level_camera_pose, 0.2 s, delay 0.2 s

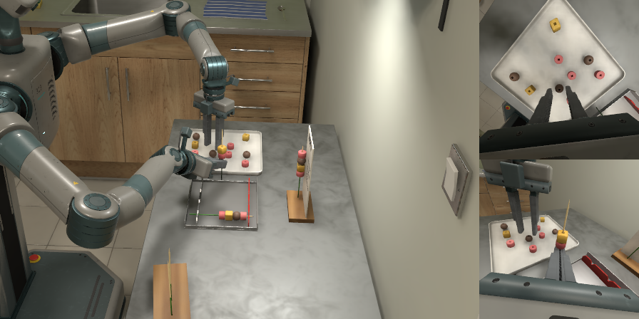R -26 944 1545, 56 44 71, 79 0 -62, 2. L -56 953 1681, -1 100 0, 79 1 -61, 34. Base. Camera 1005, 2 51 86, 100 -3 0
R493736636556544571579500438002 L486738670499600500579501439034 B500500500

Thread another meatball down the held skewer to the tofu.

R493737636555544571579500438000 L486747670499600500579500439034
